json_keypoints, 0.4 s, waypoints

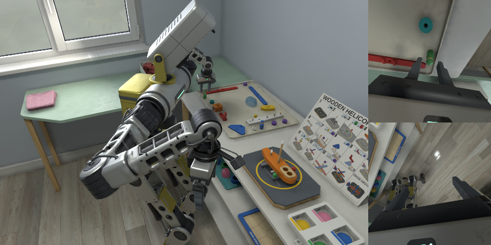R 331 -399 340, 0 0 -100, 0 -100 0, 110. L 26 637 64, -12 17 -98, -84 -54 1, 39. Base. Camera 476 -904 917, -30 77 -57, 94 34 -4
{"right": {"points": [331.1, -399.3, 460.1, 331.1, -334.3, 340.1, 331.1, -464.3, 340.1]}, "left": {"points": [40.2, 615.9, 181.5, 1.4, 620.8, 64.3, 50.7, 652.3, 64.0]}, "base": [0.0, 0.0, 0.000]}

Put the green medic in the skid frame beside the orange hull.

{"right": {"points": [330.9, -399.6, 460.0, 330.9, -334.5, 340.0, 330.9, -464.5, 340.0]}, "left": {"points": [39.4, 614.9, 158.3, 0.7, 619.9, 41.1, 50.1, 651.4, 40.8]}}
